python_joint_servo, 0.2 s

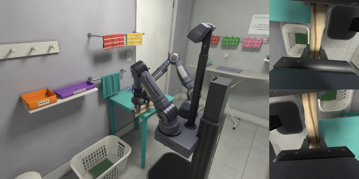R joints -22 44 7 104 -32 47 -36, 414 -20 83, -1 0 -100, 100 -2 -1, 28. L joints -10 38 10 110 -37 45 -44, 417 98 82, 0 0 -100, -100 2 0, 30. Torso joints 442. Base. Camera -352 968 796, 62 -67 -40, -73 -68 1
right.servo_j([-0.385, 0.769, 0.130, 1.821, -0.560, 0.815, -0.623])
right.gripper.move(0.028)
left.servo_j([-0.168, 0.659, 0.173, 1.925, -0.640, 0.787, -0.774])
left.gripper.move(0.030)
torso.move(0.442)
base.move(0.000, 0.000, 0.000)

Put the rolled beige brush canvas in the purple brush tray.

right.servo_j([-0.386, 0.768, 0.130, 1.822, -0.562, 0.814, -0.624])
right.gripper.move(0.024)
left.servo_j([-0.167, 0.659, 0.174, 1.924, -0.639, 0.789, -0.777])
left.gripper.move(0.026)
base.move(0.000, 0.006, 0.000)
